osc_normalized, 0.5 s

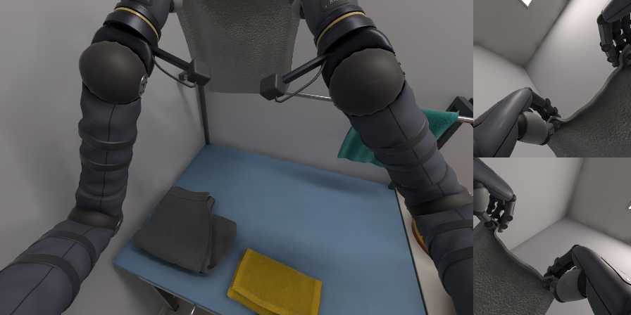R 564 -88 1481, 99 9 -7, 4 28 96, 0, tips 16 41 124, 22 53 126, 5 51 125, -13 47 122, -27 49 109. L 590 87 1485, 98 -16 -7, -3 20 -98, 0, tips 16 -43 123, 24 -55 125, 5 -53 124, -12 -49 121, -28 -51 109. Base. Head 0 42. Camera 134 0 1493, 74 0 -67, 0 -100 0

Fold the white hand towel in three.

[-0.001, -0.070, 0.271, 0.000, 0.001, -0.015, 1.00, 0.000, 0.000, 0.000, 0.000, 0.000, 0.000, 0.000, 0.000, 0.000, 0.000, 0.000, 0.000, 0.000, 0.000, 0.000, -0.027, -0.063, 0.276, 0.022, 0.001, -0.008, 0.99, 0.000, 0.000, 0.000, 0.000, 0.000, 0.000, 0.000, 0.000, 0.000, 0.000, 0.000, 0.000, 0.000, 0.000, 0.000, 0.000, 0.000, 0.000, 0.000, 0.000]
